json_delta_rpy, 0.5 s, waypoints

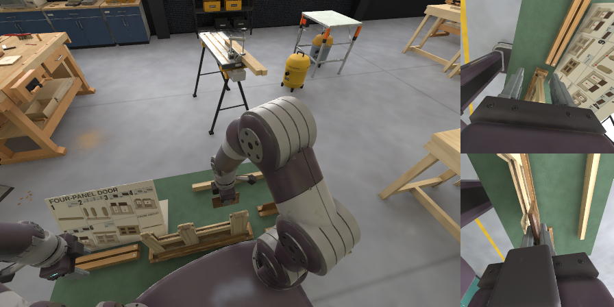R 317 -148 1069, 1 0 -100, 98 -19 1, 14. L 299 330 1066, -1 -1 -100, 100 -1 -1, 54. Base. Camera 13 -31 1703, 60 -27 -75, -41 -91 0

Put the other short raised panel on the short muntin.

{"right": {"position": {"x": -15.5, "y": 203.6, "z": 23.3}, "rotation": {"roll": 1.1, "pitch": 0.4, "yaw": -0.1}, "grip": 0.00}, "left": {"position": {"x": 0.1, "y": 0.1, "z": -0.1}}, "base": {"forward": 0.2, "left": 0.0, "turn_left": 0.0}}
